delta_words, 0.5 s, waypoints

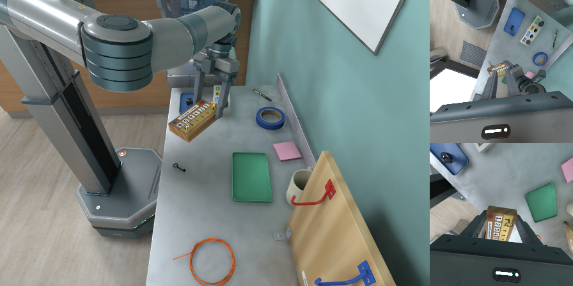R -25 483 601, -18 96 -22, 77 0 -64, 80. L -114 245 677, 9 98 -17, 80 3 59, 22. Camera 649, 0 73 68, 100 1 0

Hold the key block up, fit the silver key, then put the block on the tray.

R left 5 up 58 away 63 cw 23 close 10 L left 24 down 23 near 29 tipnear 3 cw 18 tipright 3
